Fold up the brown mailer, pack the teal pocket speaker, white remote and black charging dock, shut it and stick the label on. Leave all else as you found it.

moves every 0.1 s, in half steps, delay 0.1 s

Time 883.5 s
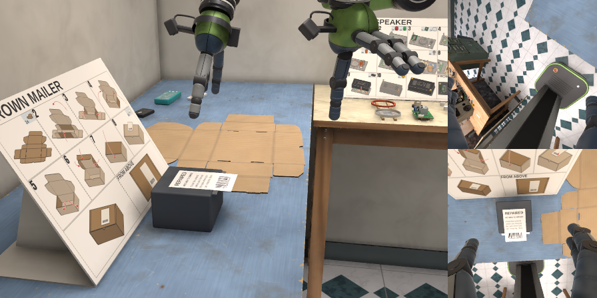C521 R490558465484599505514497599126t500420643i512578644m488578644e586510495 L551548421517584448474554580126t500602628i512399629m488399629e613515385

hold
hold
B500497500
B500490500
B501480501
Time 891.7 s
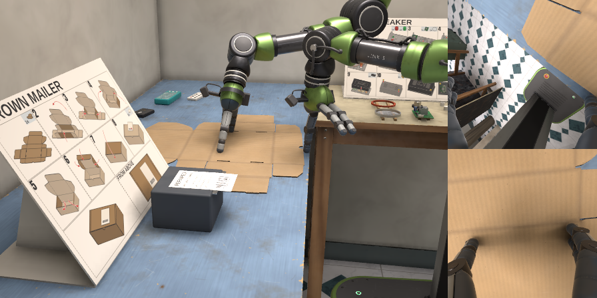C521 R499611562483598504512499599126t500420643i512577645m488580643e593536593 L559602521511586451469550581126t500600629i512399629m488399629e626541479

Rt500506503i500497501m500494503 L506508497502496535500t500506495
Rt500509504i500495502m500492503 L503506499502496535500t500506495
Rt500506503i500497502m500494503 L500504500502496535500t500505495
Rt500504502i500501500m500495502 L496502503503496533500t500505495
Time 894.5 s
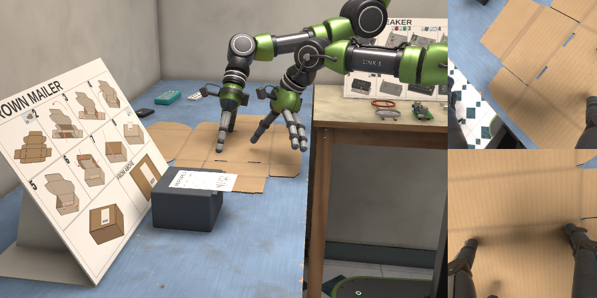C521 R498611562482598503512499599126t500419642i512575646m488581643e593536593 L528605523475589463456523587126t500602627i512399629m488399629e623542484

hold
hold
Rt500502501i500503498m500497501
hold
hold
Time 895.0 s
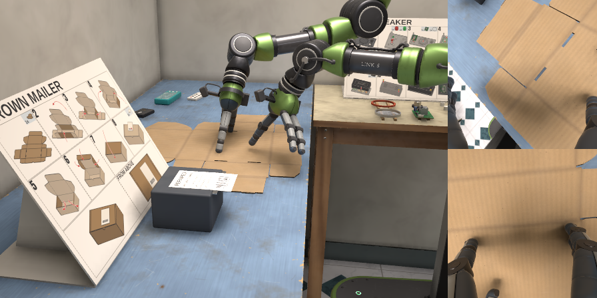C521 R499611562482598504512499599126t500419643i512576646m488581643e593536593 L527605523475589463456523587126t500602627i512399629m488399629e623542484

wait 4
L498500499
hold
L498502499
Rt500502501
hold
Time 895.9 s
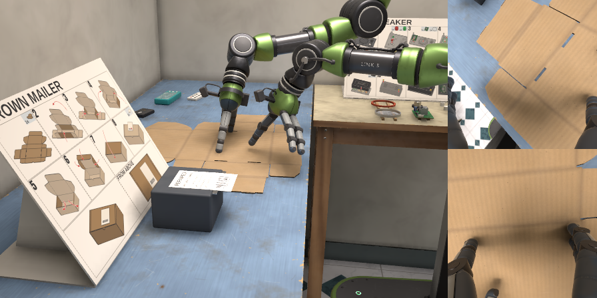C521 R498611562482598503512499599126t500419642i512578645m488581643e593536593 L527606523475589463456523587126t500602627i512399629m488399629e623542484

hold
L500480500
L505462498499500497500
L536452496494500486500
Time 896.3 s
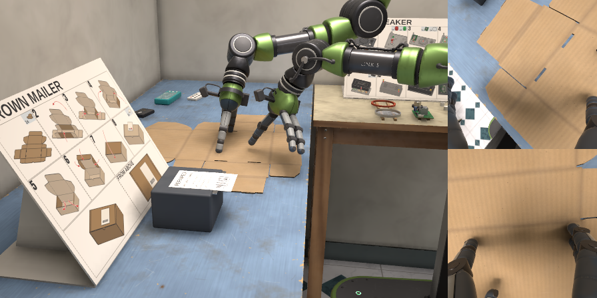C521 R498611562482598503512499599126t500419642i512578645m488581643e593536593 L527602522475590463456524587126t500602627i512399629m488399629e623542484

L569456494488500471500
L595462492486498458500
L607464491484498453500
L609464490483496450500
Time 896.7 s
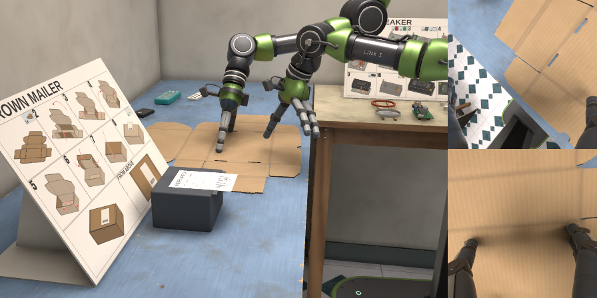C521 R499611562482598503512499599126t500419642i512578645m488581643e593536593 L540596521491590457462537585126t500602627i512399629m488399629e624542483

L609468490482496452500
L593490491486498458500
L574514492488498467500
L546532495493498478500
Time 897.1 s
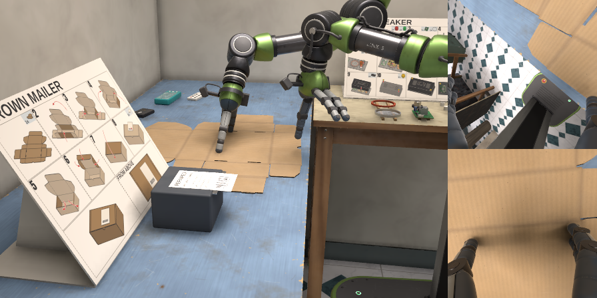C521 R499611562482598503512499599126t500419642i512578645m488581643e593536593 L558594519514585449472553580126t500602627i512399629m488399629e624542482

L523538499
L509538500
L500536500
L487528502501500498500
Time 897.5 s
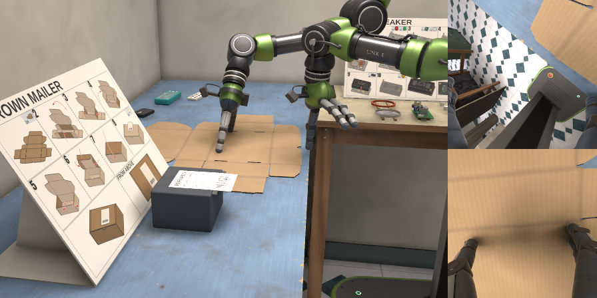C521 R499611562482598503512499599126t500419642i512578645m488581643e593536593 L560601519517584448473554579126t500602627i512399629m488399629e624542482

L476518503
L476508503
L481506501
hold
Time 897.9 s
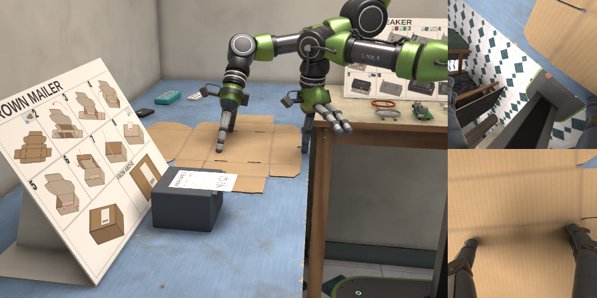C521 R499611562482598503512499599126t500419642i512578645m488581643e593536593 L557602520517585450475553581126t500601628i512399629m488399629e622542484

Lt500502498
Lt500503498
Lt500504497
hold
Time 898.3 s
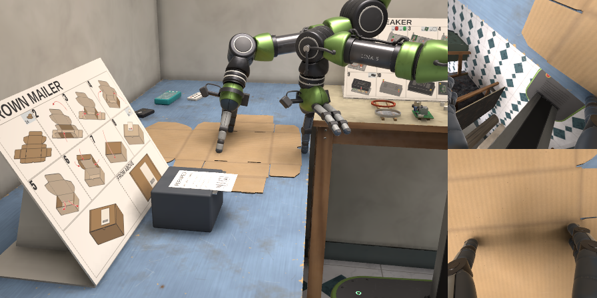C521 R499611562482598503512499599126t500419642i512578645m488581643e593536593 L557602520517585450475553581126t500601629i512399629m488399629e622542484

Lt500504496
Lt500505495
hold
L496504500496494507500t500505495
L500506500496494516500
L502506501498494526500t500505494
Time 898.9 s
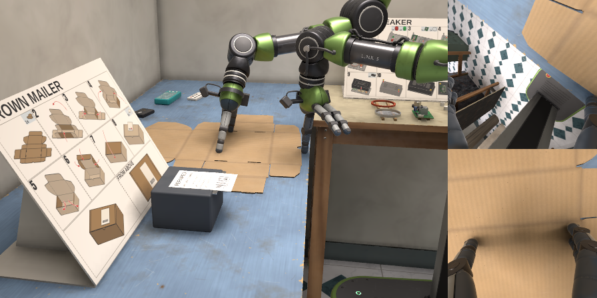C521 R499611562482598503512499599126t500419642i512578645m488581643e593536593 L557602519515585450474552581126t500601628i512399629m488399629e623542483

L504508500499496531500t500506494
L503508499502496535500
L504508497501494537500t500508493
L501506498503494538500
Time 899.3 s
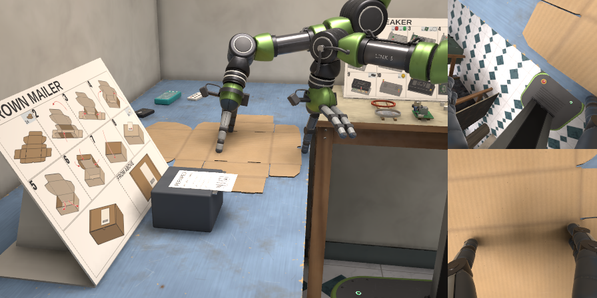C521 R499611562482598503512499599126t500419642i512578645m488581643e593536593 L558603519502587451467547582126t500601628i512399629m488399629e629540476

L497504501504494536500t500507493
Rt500503502m500496502 L495502504504494534500
Rt500505502i500499500 L493498505504494531500
Rm500494503 L491494504505494530500
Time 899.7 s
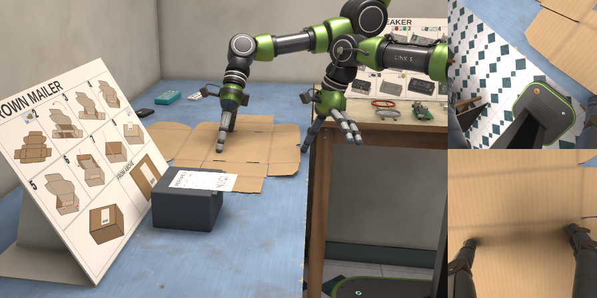C521 R499611562482598503512499599126t500418642i512578645m488582642e593536593 L559604519486587452458539582126t500603627i512399629m488399629e633538469

Rt500505502m500495502 L488492505506496526500
Rt500507503i500498501m500493503 L486488504507496522500
Rt500511505i500495502m500490504 L483484507504496518500
Rt500517507i500490504m500485506 L478480507
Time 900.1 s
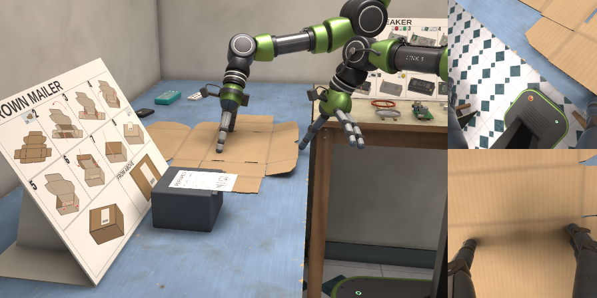C521 R499611562482598503512499599126t500418641i512577645m488582642e593536593 L558603519477586454455533583126t500603627i512399629m488399629e634537465

Rt500521508i500487504m500482507 L474476506502494505500
Ri500486505m500481508 L467474507501494498500
Rt500516506i500489504m500484507 L460474508500494491500
Rt500511505i500493503m500487506 L458478507500494491500t500506494
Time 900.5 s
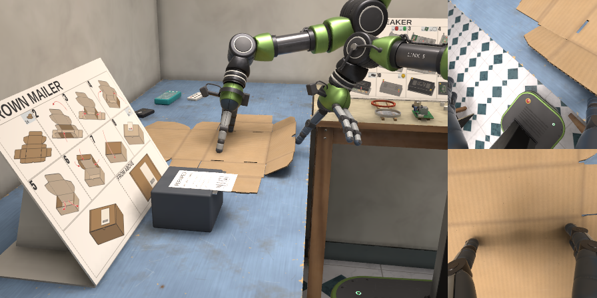C521 R499611562481598503512499599126t500421643i512574646m488581643e593536593 L555600520476585454455533583126t500604626i512399629m488399629e634538468

Rt500508504i500496502m500489505 L459480505
Rt500506503i500497501m500491504 L456484502506498501500
Rt500505502i500498501m500492503 L449490498517506507500t500504496
Rt500504502i500499501m500493503 L438494497520510509500t500503497
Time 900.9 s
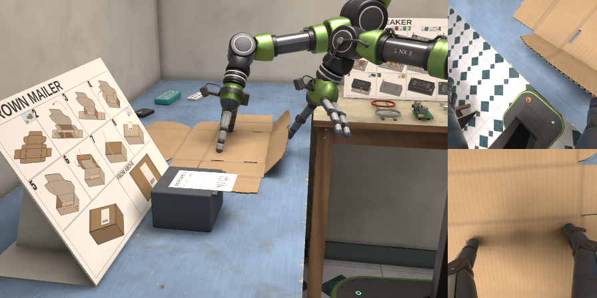C521 R499611562482598503512499599126t500421643i512573646m488581643e593536593 L549597520478587455456532584126t500606624i512399629m488399629e633539473

L428494500t500501498
Rt500503502 L420498505t500500499
Ri500499500m500494503 L418506509
Ri500500499 L421520508t500503497
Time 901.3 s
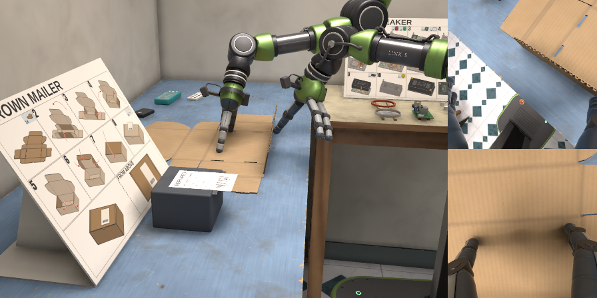C521 R499611562481598503512499599126t500420643i512574647m488581643e593536593 L539597521474589463460524588126t500602627i512399629m488399629e630540478

L426534506
Rt500502500i500504498m500497501 L439542504t500504495
Rt500501500 L452540504t500504496
L468534501
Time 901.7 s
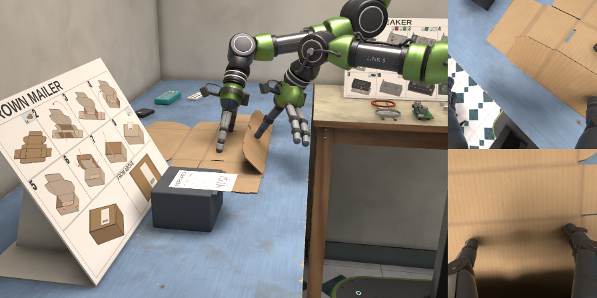C521 R499611562482598503512499599126t500419642i512575645m488581643e593536593 L528602522473590465460523589126t500601628i512399629m488399629e624542483

Ri500502499 L476528498497494501500t500506494
Rt500505503i500499501m500494503
Rt500509504i500496502m500491504
Rt500511505i500493503m500489505 Lt500506494
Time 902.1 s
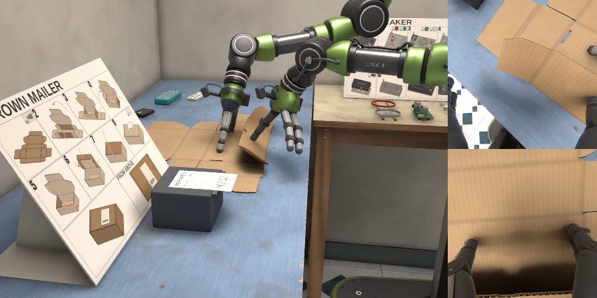C521 R499611562481598503512499599126t500420643i512577645m488582642e593536593 L527604523470590469462518591126t500602628i512399629m488399629e625542483

Rt500511505i500491504m500487506
Rt500509504i500494503m500488506
Rt500507503i500495502m500490505 L487514500
Rt500506502i500496501 Lt500507493
Rt500505502i500497501m500491504
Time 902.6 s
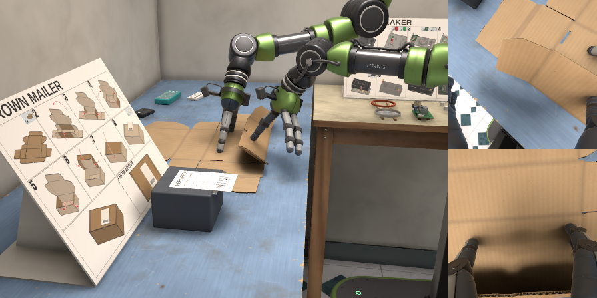C521 R499611562481598503512499599126t500420643i512574646m488582643e593536593 L527604522470590470462518591126t500602627i512399629m488399629e625542483

Ri500498501m500492504 L487510500
Rt500505503 L483498493486494492500
L483480482484500492500
Rt500504502m500492503 L492460460482506491500
Rt500502501i500503498m500496501 L510448439482512488500
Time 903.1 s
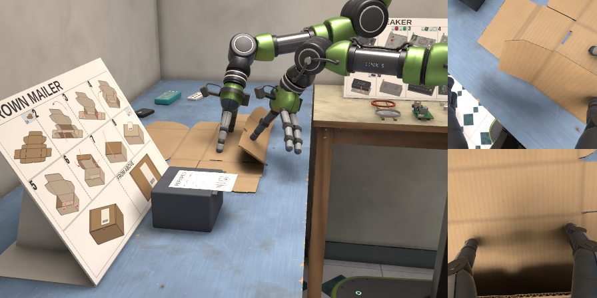C521 R499611562482598503512499599126t500419643i512575646m488582643e593536593 L526602521471590467464521591126t500605625i512399629m488399629e624542484

L529450425480522482500
L536462420479530480500t500504496
L531490412481534481500t500503496
L517518405483532484500
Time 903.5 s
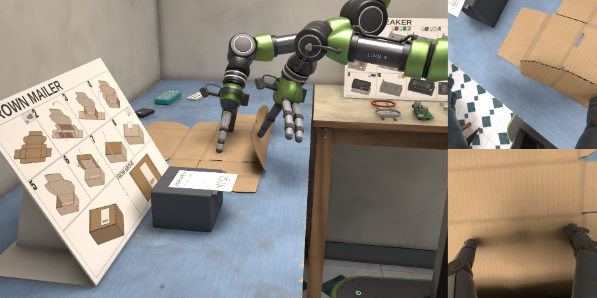C521 R499611562482598503512499599126t500418642i512577645m488582642e593537593 L529595509474589462479533592126t500606624i512399629m488399629e629541484

Rt500505502i500499500m500494503 L500534398486530488500t500502498
Rt500506503i500498501 L484538398489528492500t500502498
Rt500507503i500497501m500493504 L476530413491522495500t500501499
Rt500510504i500495502m500490505 L473520431494516499500
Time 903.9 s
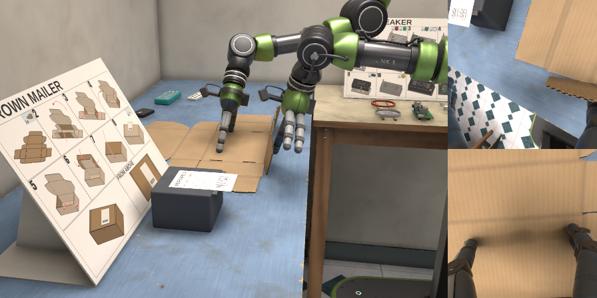C521 R499611562482598503512499599126t500419642i512577645m488582642e593536593 L528600491472588460498541591126t500602627i512399629m488399629e630541487

Rt500511504m500489505 L469510456496510498500
Rt500509504 L463504476497504494500
Rt500509505i500493504m500488506 L448500491497502489500
Rt500508504i500495503m500489505 L435500504497500485500
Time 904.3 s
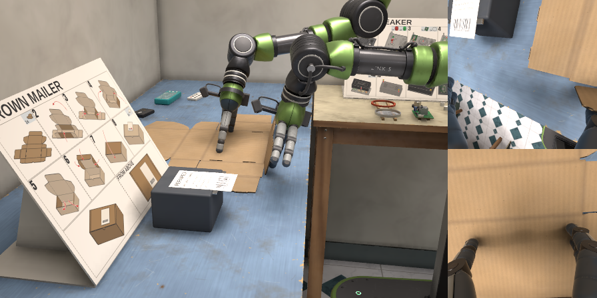C521 R499611562482598503512499599126t500420642i512575645m488582642e593536593 L524601486472587460503542591126t500602628i512399629m488399629e623542489

Rt500507503i500496502m500490504 L428498516498500483500
Rt500506503i500497501m500491504 L428498532498500483500t500502499
Rt500505503 L437498546498498483500t500502498
Ri500498501m500492504 L447498558498498483500
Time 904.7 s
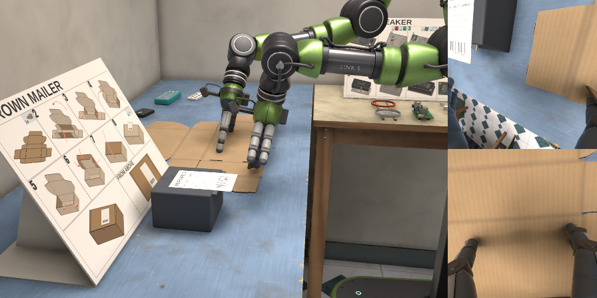C521 R499611562482598503512499599126t500419643i512575646m488582643e593537593 L513601488480589459507543590126t500603627i512399629m488399629e606542490

Rt500505502 L462498568498498483500
L478500575499500481500
Rt500502500i500503498m500496501 L498500576499500481500
Rt500504502i500498501m500492504 L515500574499500481500t500503497
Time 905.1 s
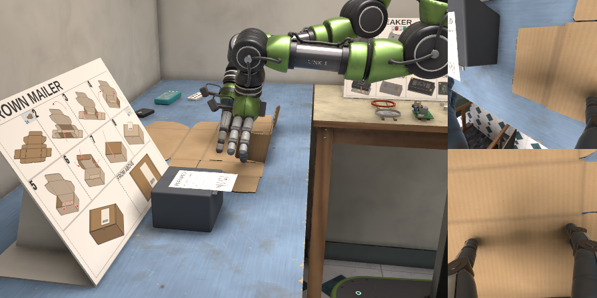C521 R499611562482598503512499599126t500419642i512575646m488582643e593537593 L507601499489590457511544589126t500601628i512399629m488399629e595540493

Rt500502501i500503498m500496502 L533500565498500483500
Rt500503502i500501499m500495502 L547500557498500483500t500504497
Rt500505502i500500499m500494502 L549500540499500486500t500505496
Rt500504502i500501500 L545500526
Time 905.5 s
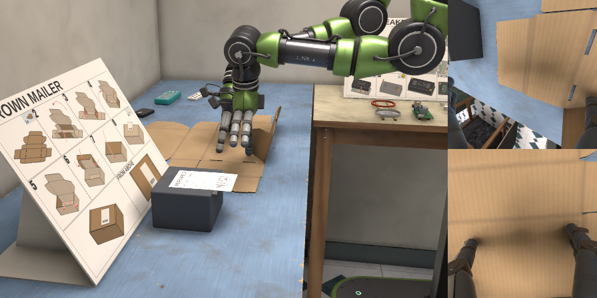C521 R499611562482598503512499599126t500419642i512576645m488582642e593537593 L513601510498590456516544588126t500603627i512399629m488399629e594540495

Rt500506503i500499501m500493504 L530500512
Rm500493504
Rt500509504i500496502m500491505 L504500500501500498500t500499500
Rt500511505i500495502m500489505
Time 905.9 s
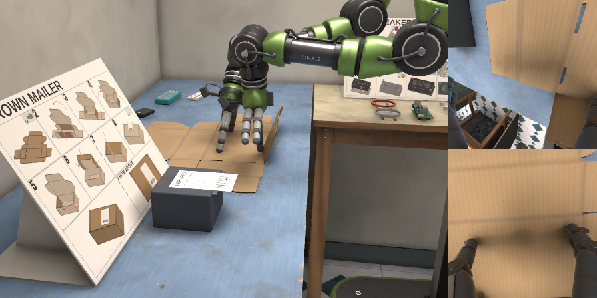C521 R499611562482598503512499599126t500419642i512576645m488582642e593536593 L517601512501590455517544588126t500606625i512399629m488399629e596541495

Rt500508504i500497501m500491504 L500500500t500498501
Rt500509504i500494503m500489505
Rt500507503i500495502 Lt500503497
Rt500506503i500496502m500491504
Lt500505496
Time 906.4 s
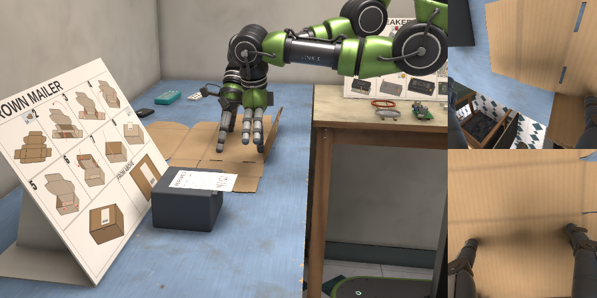C521 R499611562482598503512499599126t500419642i512575646m488582643e593536593 L517601512501590456517543588126t500600629i512399629m488399629e596541495

Rt500505503i500497501m500492504
L490496497499498502500t500504496
Rt500502501i500502499m500496502 L472486492500492504500t500502498
L459476487501482507500
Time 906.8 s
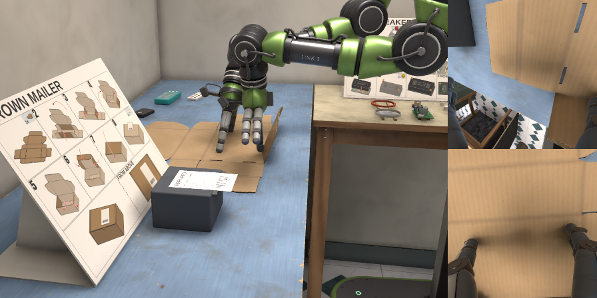C521 R499611562482598503512499599126t500419642i512576646m488582643e593536593 L515600511501590456514544589126t500604626i512399629m488399629e595540495

Ri500503499 L454466484500472509500t500502498
Ri500502499 L460460486500462509500t500501499
Rm500496502 L468456488499456511500t500499500
L474460484499454511500t500499501
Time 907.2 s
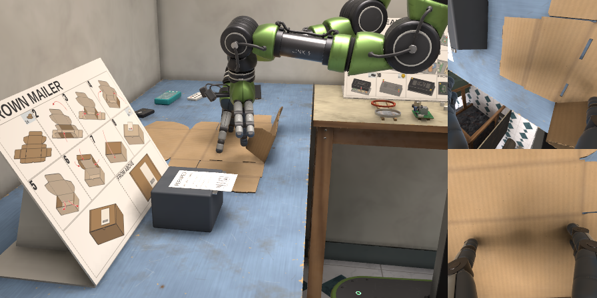C521 R499611562482598503512499599126t500419642i512577645m488582642e593537593 L509595509505590456496544590126t500603627i512399629m488399629e590539496

L479470480496452507500
L480478474494452503500
L479482471493452501500
L478484468493452501500
